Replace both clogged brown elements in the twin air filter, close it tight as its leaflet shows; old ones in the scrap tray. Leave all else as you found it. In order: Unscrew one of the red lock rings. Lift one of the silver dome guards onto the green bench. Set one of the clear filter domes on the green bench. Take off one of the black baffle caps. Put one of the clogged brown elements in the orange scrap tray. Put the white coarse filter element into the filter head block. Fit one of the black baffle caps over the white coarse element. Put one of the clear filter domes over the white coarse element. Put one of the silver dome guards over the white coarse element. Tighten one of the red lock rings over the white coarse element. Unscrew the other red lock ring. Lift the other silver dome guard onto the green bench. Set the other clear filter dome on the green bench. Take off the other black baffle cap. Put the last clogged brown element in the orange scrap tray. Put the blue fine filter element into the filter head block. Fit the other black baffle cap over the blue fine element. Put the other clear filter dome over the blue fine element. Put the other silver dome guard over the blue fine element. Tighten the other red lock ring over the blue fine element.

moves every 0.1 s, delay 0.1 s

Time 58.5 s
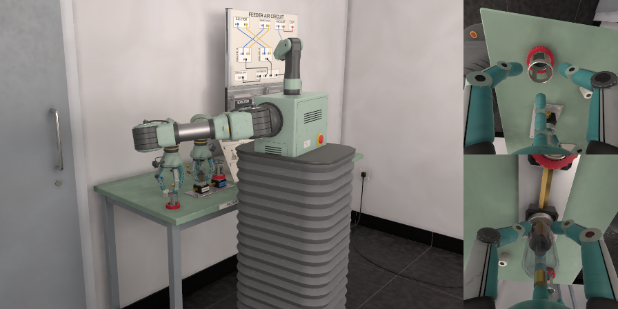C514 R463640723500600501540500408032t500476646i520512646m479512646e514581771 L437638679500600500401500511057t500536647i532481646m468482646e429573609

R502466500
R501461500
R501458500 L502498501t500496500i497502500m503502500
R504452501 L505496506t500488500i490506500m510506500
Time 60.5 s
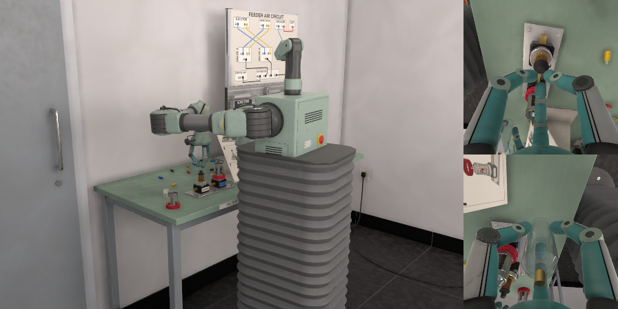C514 R513639748500600500540500408032t500476646i521512646m479512646e559581799 L464626723500600500401500511011t500514646i512493646m489493647e434569659

R501549499
R502535499
R501524499
R501513499
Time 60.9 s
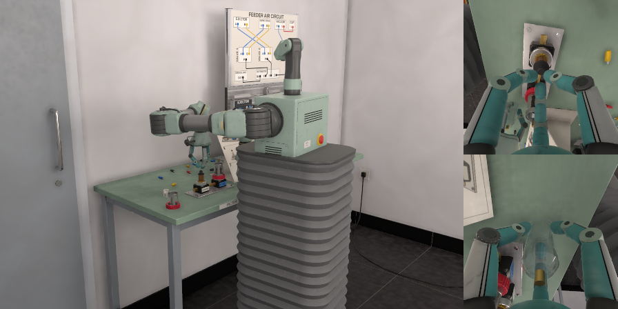C514 R513653748501600500540500408032t500476646i521512646m479512646e561589798 L464627723500600500401500511011t500514646i512493646m489493647e434569659

hold
hold
hold
hold
hold
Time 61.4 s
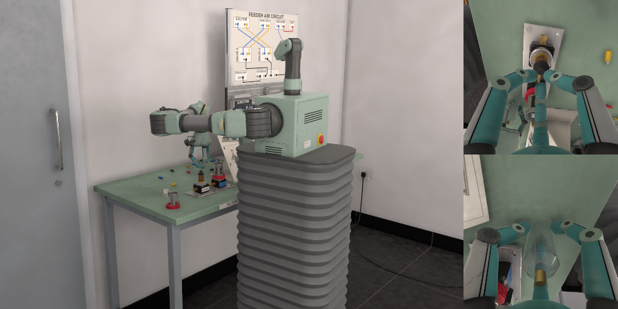C514 R513654748500600500540500408032t500476646i521512646m479512646e562590798 L464627723500600500401500511011t500514646i512493646m489493647e434569659

R499499498 L500499498
hold
R499499497
L500499498
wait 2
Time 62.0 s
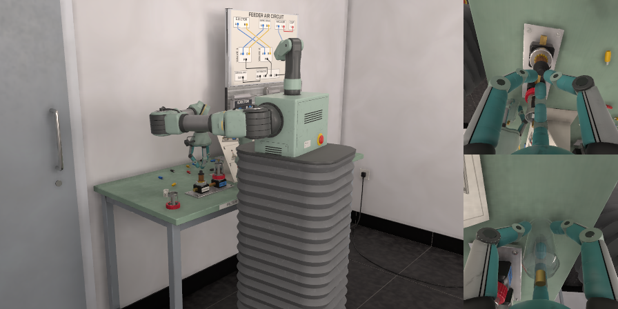C514 R513654747500600500540500408032t500476646i521512646m479512646e561590797 L463627722500600500401500511011t500514646i512493646m489493647e434569659

hold
Rt500507497i493495497m507496497 L500503499
Rt500501500i499500500m501500500 L500508499
Rt500498500i501501500m499501500 L500512499
R500500499t500497500i502501500m498501500 L500514499
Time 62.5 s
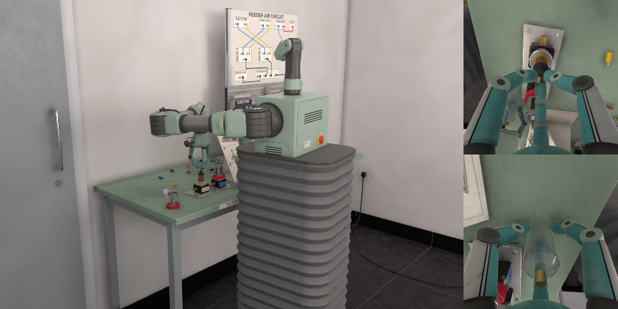C514 R513654747500600500540500408034t500475647i522513646m478513646e561590797 L463629722500600500401500511011t500514646i512493646m489493647e434570659

Rt500496500i503501500m497502500 L500514499
R500499499t500501500i500499500m500500499 L501512499
R500493499t500493500i506503500m494503500 L501508499
R501485499i506504500
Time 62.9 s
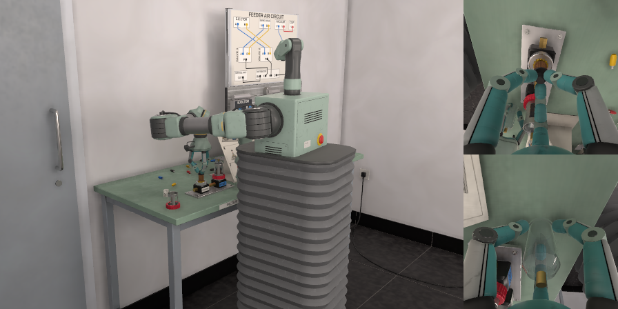C514 R513654747500600500540500408040t500472647i524513646m476514646e561590797 L463633723500600500401500511012t500514647i512493646m488493647e434573659

R501473499m495503501 Li499500500
R500464499 L500501498
R500457499
R500456499
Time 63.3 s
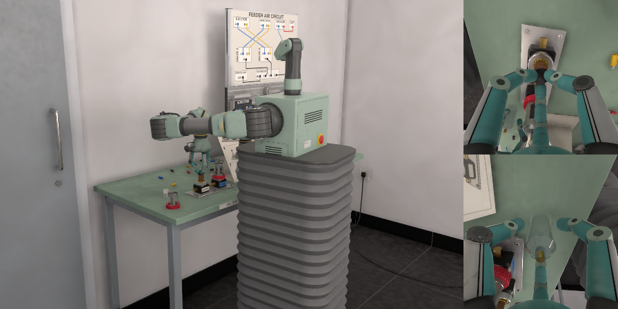C514 R513647747500600500540500408052t500466647i529517646m471517646e560587798 L463633723500600500401500511012t500514647i512493646m488493646e434573659

R501462499 Lm500501500
R501471499 Lt500499500
R500482499
R500490499 Li499500501
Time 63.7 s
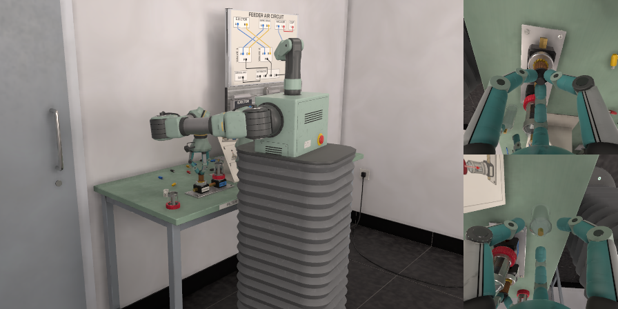C514 R513635747500600500540500408052t500466647i530517646m471517646e559579799 L463633723500600500401500511012t500514647i512493646m488493646e434573659

hold
Lt500494498i494503498m505504498
Lt500484491i482510488m519511488
Lt500475485i471517477m530517477
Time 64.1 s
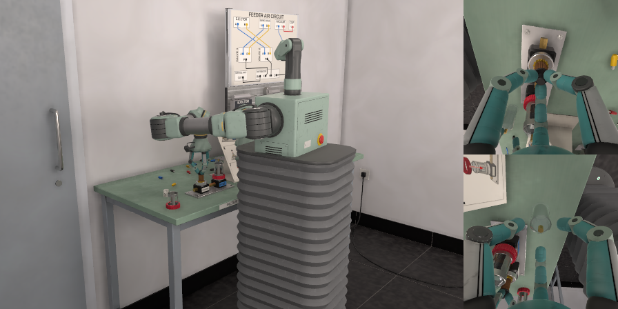C514 R513634747500600500540500408052t500466647i530517646m471517646e559578800 L463633722500600500401500511010t500513647i511494646m488494646e434573659

Lt500473482i469518473m532518472
hold
L501496498m531518473
L501491498
L501487498
L501483498
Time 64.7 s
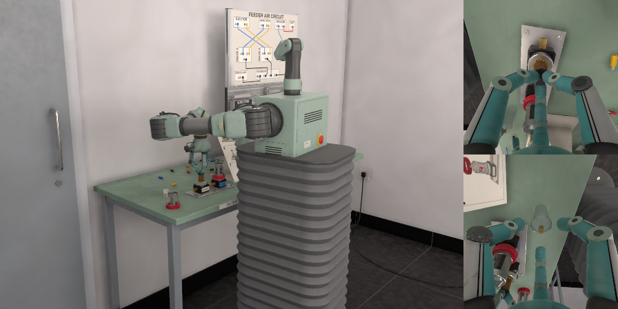C514 R513634747500600500540500408052t500466647i530517646m471517646e559578800 L463632722500600500401500511007t500511645i510494645m490494645e434572659

hold
L501493499
hold
hold
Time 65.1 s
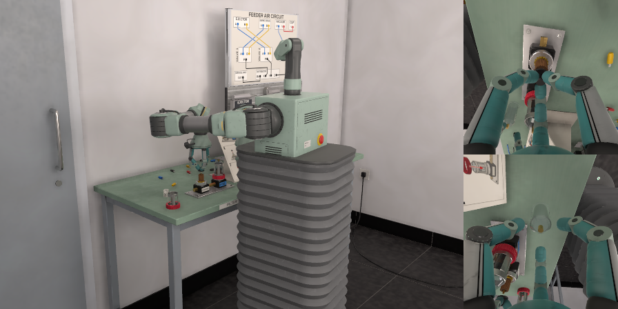C514 R513634747500600500540500408052t500466647i530517646m471517646e559578800 L463629722500600500401500511007t500511645i510494645m490494645e434571659

hold
hold
R501491498 L496498493
R500481498 L491497487
R495465496 L482495476
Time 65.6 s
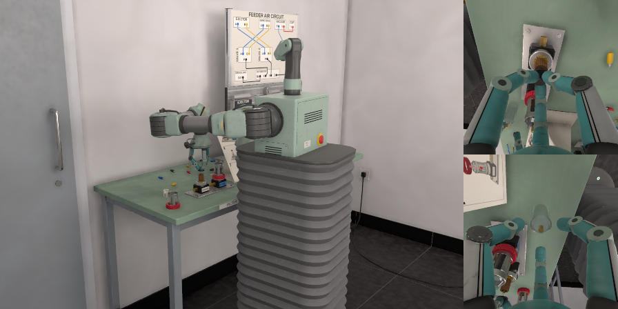C514 R513634747500600500540500408052t500466647i530517646m471517646e559578800 L463629722500600500401500511007t500511645i510494645m490494645e434570659

R488454493t500504500i497498500m503498500 L474493466
R473454485t500505500i496498500m504498500 L464490454
R457463476t500505500m504498500 L456489444
R444477469t500501500i499500500m501500500 L451488437
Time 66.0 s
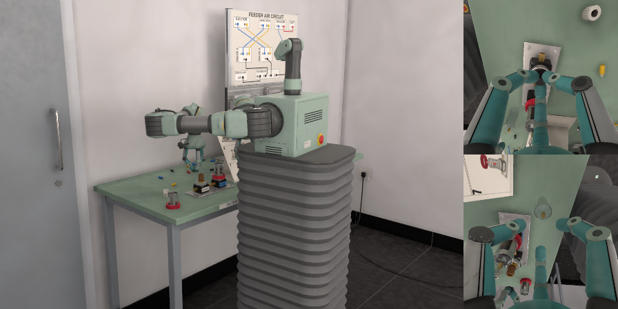C514 R510622746500600500540500408047t500469647i528516646m473516646e554570799 L456628713500600500401500511007t500511645i510494645m490494645e430569648

R437487466t500504499i495497499m505497499 L448487434t500476484i469517473m531517473
R434494464t500501500i498499500m501499500 L447487433
R434497465500500501500t500504499i496497499m505497499 L447486432
R435501465t500499501i500500501m499500501 L448486432
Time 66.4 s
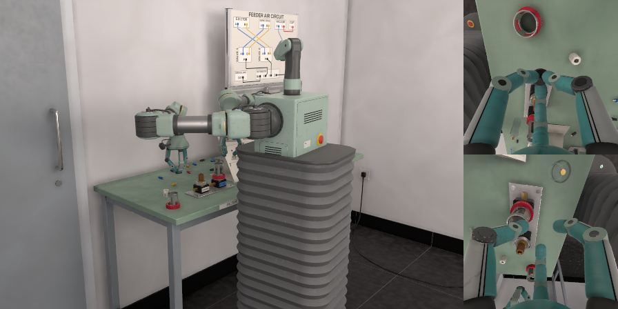C514 R488616735501600500540500408039t500473646i524514646m477514646e529566787 L437624691500600500401500511007t500511645i510494645m490494645e427564618

R437506467 L448486433
R447519471 L449487434
R459532478m499501500 L451487437
R476536487 L456488443
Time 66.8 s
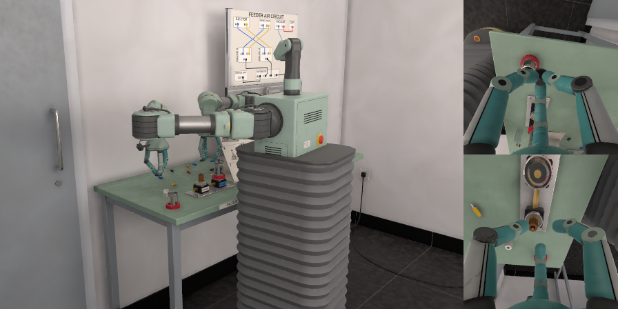C514 R468619724501600500540500408039t500472647i524514647m476513647e515567774 L420620669500600501401500511007t500511645i510494645m490494645e431560598

R488532494 L463489452
R497520499 L472491464
L481493474
L489496485
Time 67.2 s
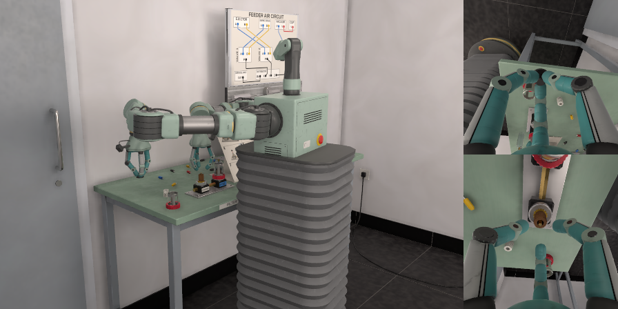C514 R463629722500600500540500408040t500472647i524514647m476514647e513573771 L407617654500600500401500511007t500511645i510494645m490494645e435559589

hold
hold
hold
L502498500
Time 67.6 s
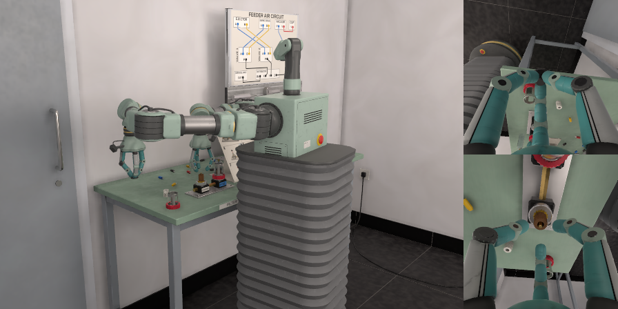C514 R463629722500600500540500408040t500472647i524514647m476514647e513573771 L405617652500600500401500511007t500511645i510494645m490494645e435559588

R502499500
hold
hold
R503499501 L503498501
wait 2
L502498501
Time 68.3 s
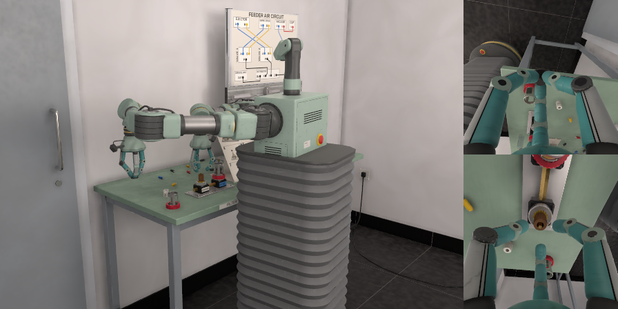C514 R463630722500600500540500408040t500472647i524514647m476514647e514573772 L405616652500600500401500511007t500511645i510494645m490494645e435559588

L502498501
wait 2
R501503500
R501507500 Lt500476485i468517473m532517473
R501515500
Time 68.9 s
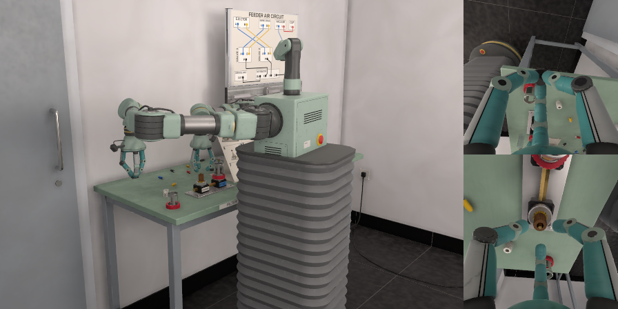C514 R463630722500600500540500408040t500472647i524514647m476514647e514573772 L406616652500600500401500511007t500511645i510494645m490494645e435559588

R501519500
R502520500
R502516500
R502510500
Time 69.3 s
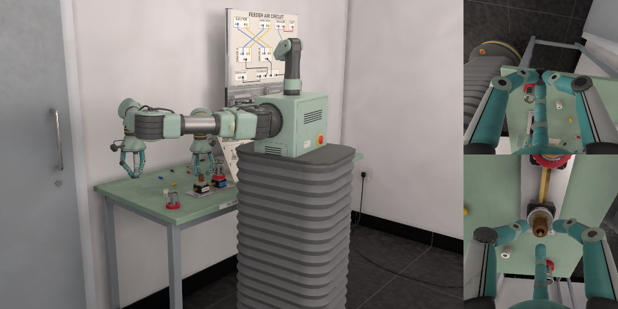C514 R463636722500600500540500408040t500472647i524514647m476514647e514578771 L406616652500600500401500511007t500511645i510494645m490494645e435559588

hold
hold
Rt500505500i496498500m504498500
Rt500506500i495497500m505497500
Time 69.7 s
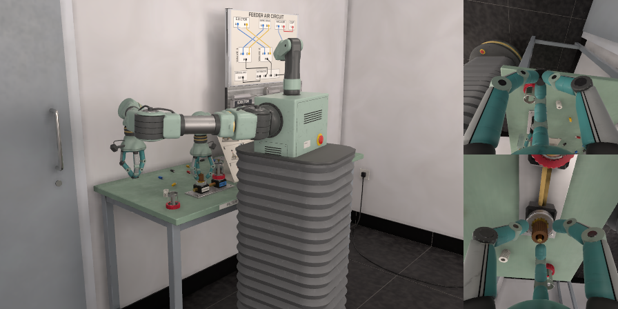C514 R463638722500600500540500408040t500472647i524514647m476514647e514579771 L406616652500600500401500511007t500511645i510494645m490494645e435559588

Rt500506500i495497500
Rt500506500i495497500m505497500
Rt500506500i495497500m505497500
Rt500506500i495497500m505497500
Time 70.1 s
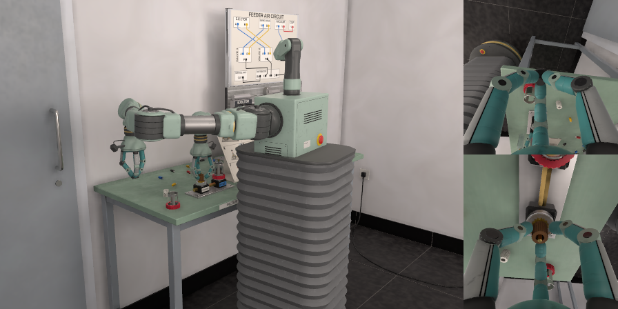C514 R463638722500600500540500408025t500480647i518510647m482511647e514579771 L406616652500600500401500511007t500511645i510494645m490494645e435559588

Ri495497500m505497500
Rt500503499i497499499m502499499
Rt500507496i492495495m508495495
Rt500512494i486492492m514492492
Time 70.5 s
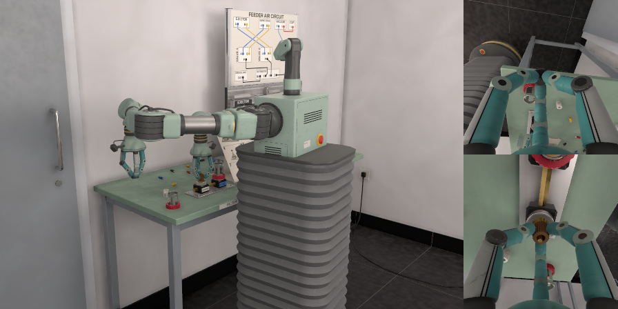C514 R463638722500600500540500408020t500482648i516509648m484509647e514579771 L406616652500600500401500511007t500511645i510494645m490494645e435559588

Rt500514493i483490490m517490490
hold
Rm516491491 Lt500477485i468516472m532517472
hold
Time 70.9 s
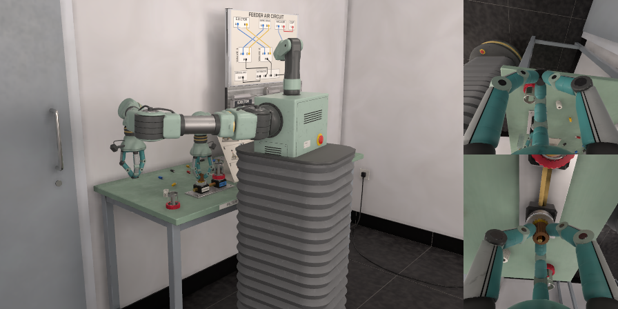C514 R463638722500600500540500408018t500484647i515509647m485509646e514579771 L406616652500600500401500511007t500511645i510494645m490494645e435559588

hold
R501491500
R501482500
R501470500
R502462500
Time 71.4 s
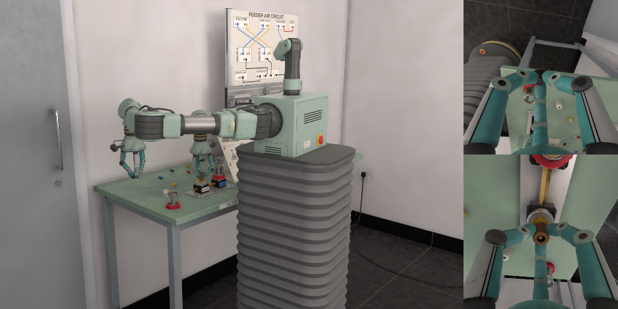C514 R463635722500600500540500408018t500484647i514509647m485509646e514578771 L406616652500600500401500511007t500511645i509493645m490494645e435559588

R502451500
R504445503
R514444512 Li469519472m532516472
R527450525e522470524
